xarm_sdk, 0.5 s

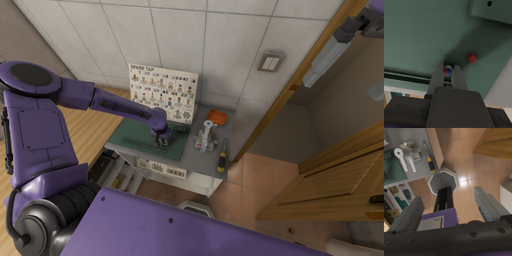R 375 -194 516, 0 0 -100, -10 -99 0, 94. L 424 249 29, -1 0 -100, -1 -100 0, 18. Base. Head 14 54. Camera 121 18 654, 56 14 -81, 25 -97 0
right.set_servo_cartesian([374.8, -194.0, 516.1, -179.8, 0.2, -5.8])
right.set_gripper_position(850)
left.set_servo_cartesian([424.5, 248.6, 28.5, -179.9, 0.4, -0.4])
left.set_gripper_position(164)
base.move(0.0, 0.0, 0.0)
head.move(14.2, 54.5)

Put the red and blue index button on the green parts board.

right.set_servo_cartesian([374.3, -193.7, 516.3, -179.8, 0.2, -5.8])
left.set_servo_cartesian([424.1, 248.4, 23.7, -180.0, 0.2, -0.4])
left.set_gripper_position(94)
base.move(-0.1, 0.0, 0.0)
head.move(14.1, 54.4)
